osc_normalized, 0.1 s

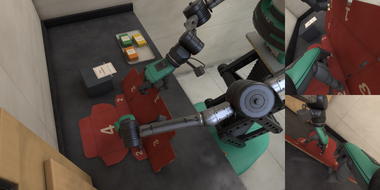R 523 102 137, 12 3 -99, 97 20 12, 24, tips 15 21 105, 16 76 107, 6 44 75, -10 40 66, -21 39 60. L 607 191 15, -13 2 -99, -22 97 5, 72, tips 15 12 123, 14 -106 123, 6 -43 74, -10 -40 66, -21 -39 60. Base. Camera 631 572 743, -9 -61 -79, -99 15 0

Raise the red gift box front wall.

[-0.073, -0.014, -0.074, 0.000, 0.000, 0.000, 0.47, 0.003, -0.007, 0.010, 0.000, 0.000, 0.000, 0.000, 0.000, 0.000, 0.000, 0.000, 0.000, 0.000, 0.000, 0.000, 0.000, 0.000, 0.000, 0.000, 0.000, 0.000, -0.19, 0.000, 0.000, 0.000, 0.000, 0.000, 0.000, 0.000, 0.000, 0.000, 0.000, 0.000, 0.000, 0.000, 0.000, 0.000, 0.000, 0.000, 0.000]
